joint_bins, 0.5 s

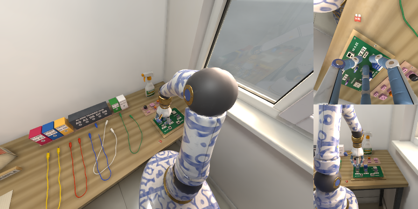R joints 15 9 11 126 -1 47 -24, 391 -23 948, -4 2 -100, 94 35 -3, 19, tips 0 -18 147, 16 9 147, -15 9 147. Torso joints 514. Camera 17 129 1538, 66 -19 -73, -27 -96 0

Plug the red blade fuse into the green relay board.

132 93 131 131 136 157 61 35 128 128 128 128 128 128 128 128 128 128
